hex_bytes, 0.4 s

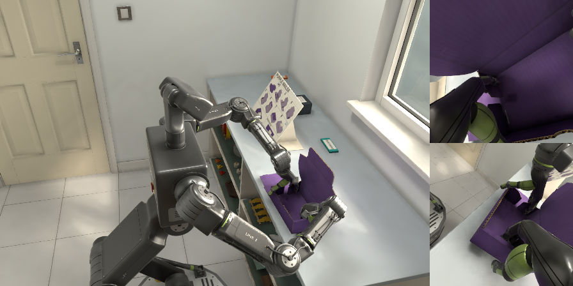R 379 1114 1049, -1 100 0, -29 0 96, 26, tips 15 26 124, 21 67 126, 4 68 125, -12 68 122, -28 70 110. L 307 1112 1243, -30 95 2, -84 -26 -48, 96, tips 15 23 117, 25 -116 118, 4 -116 119, -12 -117 116, -28 -113 96. Base. Camera 1905, 1 56 83, 100 -1 0

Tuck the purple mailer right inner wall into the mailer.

81E7D35108217F9814AC57FF7E47FF80081F80080080F80080081080080081F800800800800800800800000800800800800800800800800800800800800800800800800800800
